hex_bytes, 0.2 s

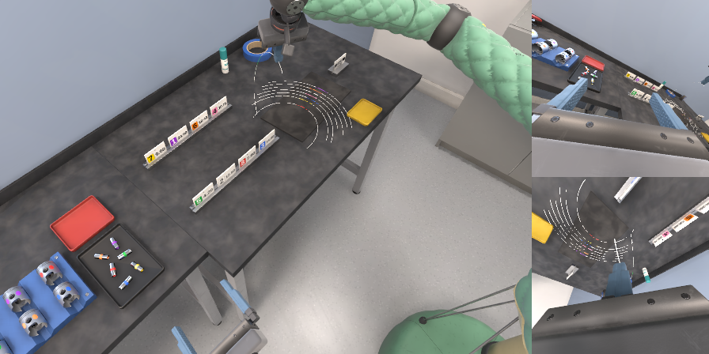R 29 561 775, -8 95 29, -96 1 -29, 0. L -121 666 163, -63 7 77, 72 -29 62, 110. Camera 826, -1 82 57, 100 1 0

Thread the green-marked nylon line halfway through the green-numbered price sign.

8FF9E48B67BF803751FFF8007FD7FE800800800000
